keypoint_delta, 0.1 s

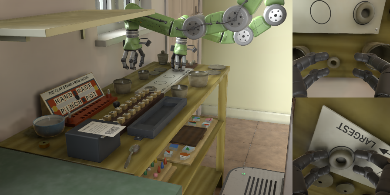R 154 440 1813, -15 99 2, 11 4 -99, 49, tips 19 -33 131, 18 33 130, -18 31 131, -18 -32 131. L -69 365 1569, 0 100 0, -41 0 -91, 48, tips 18 32 131, 18 -32 130, -18 -32 131, -18 32 131. Base. Camera 453, -1 31 95, 100 3 0

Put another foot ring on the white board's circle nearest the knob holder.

R500501500500499504501500495t500501500i500503501m500500500r500500500 L500500500498500496502500504t500501500i500500500m500500500r500500500 B500500500
